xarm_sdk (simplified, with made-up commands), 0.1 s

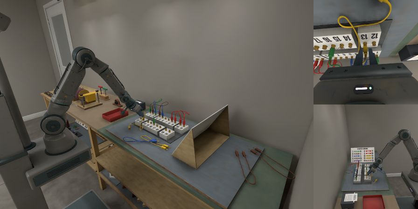R 607 -80 102, 58 -2 -81, 3 100 -1, 17. Base. Camera -138 -966 629, 67 65 -36, 68 -73 -4
arm.set_servo_cartesian([606.5, -80.4, 101.7, -179.6, 35.7, 178.4])
arm.set_gripper_position(131)
base.move(0.0, 0.0, 0.0)

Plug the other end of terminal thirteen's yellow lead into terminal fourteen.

arm.set_servo_cartesian([586.0, -77.5, 112.8, -181.0, 29.2, 180.3])
